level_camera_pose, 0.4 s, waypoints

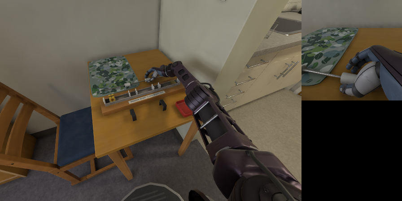R -20 439 593, -70 69 -18, -33 -9 94, 31, tips 12 16 105, 20 59 105, 5 60 106, -9 35 47, -18 35 43. Base. Head -15 47. Camera 1208, 0 73 68, 100 0 0
R495610398430569482467491594031t500500500i500500500m500500500r500500500l500500500 B500500500 E500500

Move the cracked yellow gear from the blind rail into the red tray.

R492600395431570482467492594049t501492500i500512500m500510500r500497506l500497506
